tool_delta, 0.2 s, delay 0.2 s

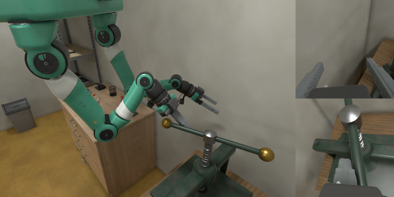R 133 422 523, 63 75 -20, -62 34 -71, 0. L 325 480 753, 82 54 -19, -23 0 -97, 80. Base. Camera 1671, -2 48 88, 100 5 0

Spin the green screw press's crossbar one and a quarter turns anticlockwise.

R568596509484512525500 L499501499500500500500 B500500500
